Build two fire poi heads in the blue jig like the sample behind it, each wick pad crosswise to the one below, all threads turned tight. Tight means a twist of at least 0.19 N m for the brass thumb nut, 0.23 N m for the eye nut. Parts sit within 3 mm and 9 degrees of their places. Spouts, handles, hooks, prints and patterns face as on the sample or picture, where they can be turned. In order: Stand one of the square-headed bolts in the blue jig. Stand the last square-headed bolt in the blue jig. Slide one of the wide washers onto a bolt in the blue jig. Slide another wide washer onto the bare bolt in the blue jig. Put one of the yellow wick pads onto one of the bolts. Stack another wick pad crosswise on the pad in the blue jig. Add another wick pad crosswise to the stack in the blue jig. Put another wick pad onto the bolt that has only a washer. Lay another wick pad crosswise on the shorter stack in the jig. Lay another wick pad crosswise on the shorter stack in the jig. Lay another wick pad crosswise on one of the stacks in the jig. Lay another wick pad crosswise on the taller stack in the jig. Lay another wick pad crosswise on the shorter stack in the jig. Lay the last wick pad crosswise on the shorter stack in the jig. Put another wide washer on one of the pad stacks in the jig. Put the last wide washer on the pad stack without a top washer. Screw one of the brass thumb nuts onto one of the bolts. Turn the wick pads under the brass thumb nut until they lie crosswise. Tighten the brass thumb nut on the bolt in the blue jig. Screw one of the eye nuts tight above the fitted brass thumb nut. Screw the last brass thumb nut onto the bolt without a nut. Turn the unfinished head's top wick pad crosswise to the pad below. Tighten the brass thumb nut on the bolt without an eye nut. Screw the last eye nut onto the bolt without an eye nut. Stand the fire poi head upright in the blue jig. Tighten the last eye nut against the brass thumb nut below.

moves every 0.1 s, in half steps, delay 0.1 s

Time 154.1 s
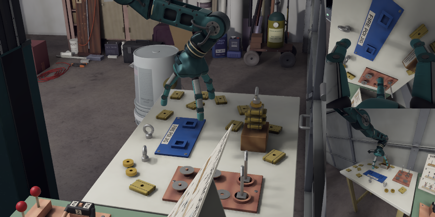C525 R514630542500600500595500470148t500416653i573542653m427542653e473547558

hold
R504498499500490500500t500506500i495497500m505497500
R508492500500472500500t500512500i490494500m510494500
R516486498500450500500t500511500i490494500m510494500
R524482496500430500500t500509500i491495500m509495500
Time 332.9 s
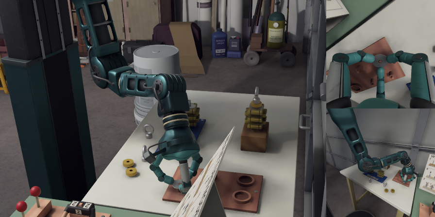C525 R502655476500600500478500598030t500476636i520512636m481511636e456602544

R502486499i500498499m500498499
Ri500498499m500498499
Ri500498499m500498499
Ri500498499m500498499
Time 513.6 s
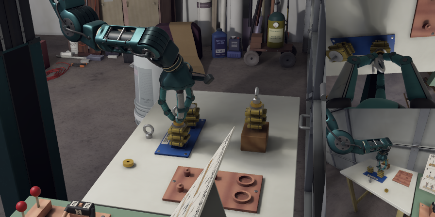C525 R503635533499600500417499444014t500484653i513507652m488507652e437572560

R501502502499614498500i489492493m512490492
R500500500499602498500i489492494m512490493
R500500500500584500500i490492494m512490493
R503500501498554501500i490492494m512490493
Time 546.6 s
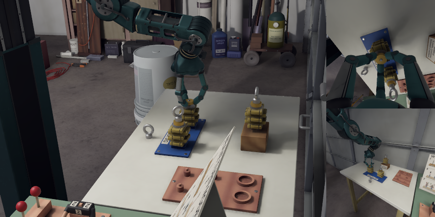C525 R512637564499600499533499406023t500481652i518510652m482510652e459560567

R501504502501618497500m513496494
R501502502501616497500m513497495
R500502500501616497500m513497495
R503504501499618498500m513497495
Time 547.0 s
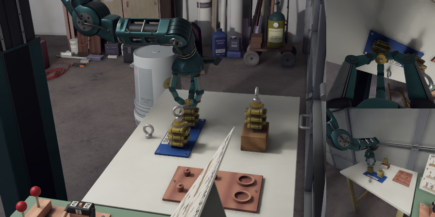C525 R512637564499600500452499412023t500481652i518510652m483510652e444571570

R503504501499616498500m513496494
R500502500498612496500m513496494
R500502500498598496500m513496494
R503502501498580496500t501509496m513497495
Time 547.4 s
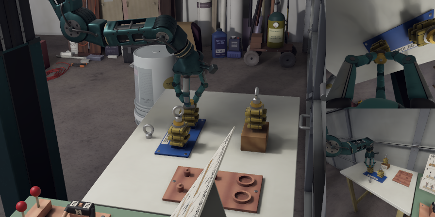C525 R512637564499600500403499476023t500481652i518510652m483510652e433576576

R504502498499550498500t501509496m513497495
R502502499t501509496m513497495
Rt501509496m513496495
Rt501509496m513496494
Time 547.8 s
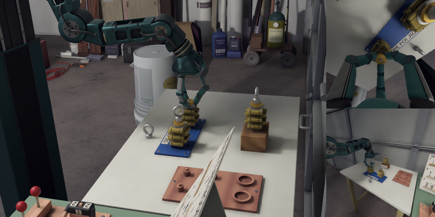C525 R513637564500600500400500506023t500481652i518510652m483510652e431577578

Rt501508497i488493494m511497496
R500502500t500503499i495497498m505499498
R499502498500496500500t500499500i501500500m499500500
R499502498500490500500t500499500
R499502498500482500500t500498500i501501500m499501500
R499502498500454500500t500498500i502501500m498501500
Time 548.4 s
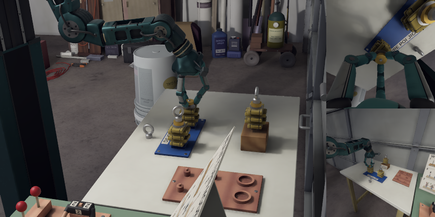C525 R513637564500600500400500501027t500479652i519511652m481511652e430577578

R499502498500420500500t500498500i502501500m498501500
R500500500500398500500
R502498499500388500500
R504498498502386499500t500499500
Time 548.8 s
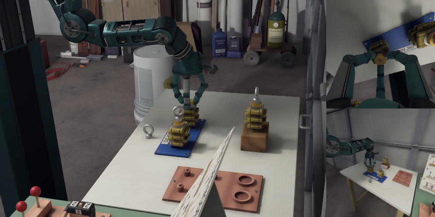C525 R512637564499600499411499454031t500477653i521512652m479512652e434576575

R504498498502386499500
R502500499500384500500t500499500
R500500500500384500500t500499500m499500500
R500498500500386500500t500499500i501500500
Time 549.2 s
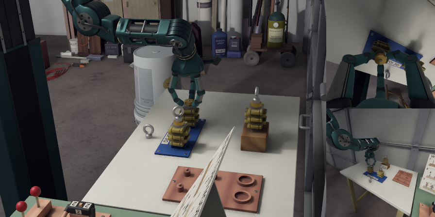C525 R512637564500600499475499403032t500476653i521512652m479512652e446569569

R502498499500386500500
R501500502500386500500
R501500502500386500500
R501500502498386501500
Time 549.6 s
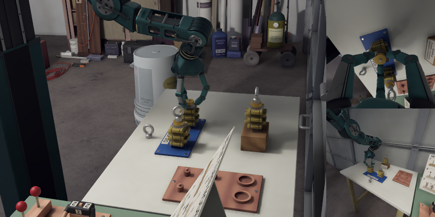C525 R513637564501600499555499417034t500475653i522513652m478512652e462558567

R501498502498384501500
R499498503498384501500
R498498501498386501500
R496500502498386501500
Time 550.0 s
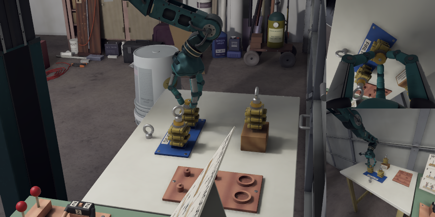C525 R513637564502600500599498485034t500475653i522513652m478512652e472547572

R496502502499386503500
R498502501499384503500
R500500500498386501500
R498500501498386501500
